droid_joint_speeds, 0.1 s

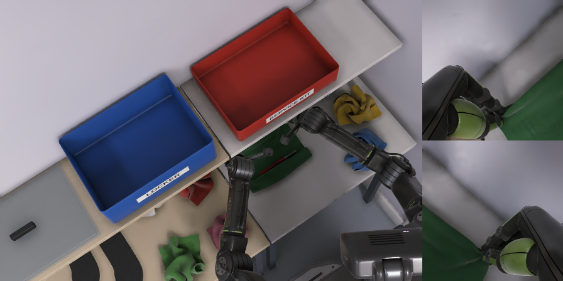R joints 39 20 -32 76 21 -60 19, 642 -179 49, 13 1 -99, 98 13 13, 0, tips 17 46 124, 22 56 127, 4 49 126, -12 47 122, -28 49 109. L joints 49 7 -50 68 14 -61 38, 641 27 48, 12 -1 -99, -98 15 -12, 0, tips 14 -40 125, 23 -51 126, 4 -51 126, -13 -47 122, -27 -49 109. Torso joints 427. Base. Camera -11 321 1932, 36 -13 -92, -55 -83 -10

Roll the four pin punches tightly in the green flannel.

[-0.09, 0.12, 0.04, 0.44, -0.03, -0.21, 0.08, 1.00, 0.000, 0.000, 0.000, 0.000, 0.000, 0.000, 0.000, 0.000, 0.000, 0.000, 0.000, 0.000, 0.000, 0.000, 0.000, -0.09, 0.15, 0.02, 0.54, -0.09, -0.24, 0.08, 1.00, 0.000, 0.000, 0.000, 0.000, 0.000, 0.000, 0.000, 0.000, 0.000, 0.000, 0.000, 0.000, 0.000, 0.000, 0.000, 0.000, 0.000, 0.000, 0.00]
